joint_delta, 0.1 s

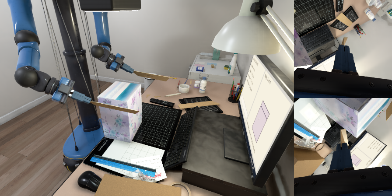R joints -5 44 39 57 -72 -39, 702 16 293, 17 82 -55, -56 54 63, 0. L joints -17 -7 112 -57 -96 27, 441 301 294, 28 79 -55, -48 61 63, 0. Torso joints 820. Camera 1337 17 632, -80 34 -49, 40 92 -1

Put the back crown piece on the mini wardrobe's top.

R500500501500500500501 L489471542511550452499
